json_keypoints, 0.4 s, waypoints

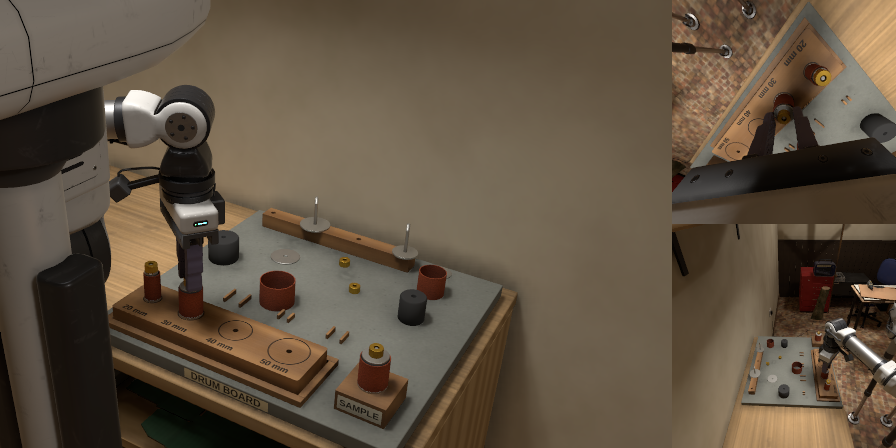R 533 57 916, 0 0 -100, 60 80 0, 26. Base. Camera -163 -486 1455, 80 38 -46, 46 -89 7
{"arm": {"points": [532.6, 57.1, 1035.6, 519.4, 38.6, 915.5, 546.9, 75.4, 915.6]}, "base": [0.0, 0.0, 0.000]}

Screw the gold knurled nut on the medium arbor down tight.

{"arm": {"points": [532.8, 56.4, 1035.6, 539.3, 34.8, 915.5, 526.9, 79.1, 915.7]}, "base": [-0.2, -0.1, 0.000]}
